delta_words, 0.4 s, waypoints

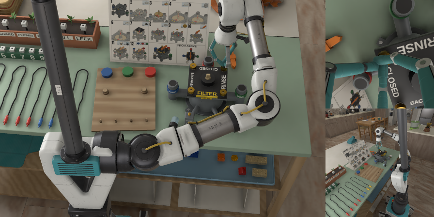R 201 1271 1096, 0 100 2, -80 1 -60, 4, tips 0 -4 195, 7 -10 194, 9 1 189. Base. Camera 1411, -2 82 57, 100 2 0

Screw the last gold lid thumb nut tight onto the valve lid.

R right 6 down 2 near 11 tipnear 1 cw 9 open 26t500522492i469496488m507489496
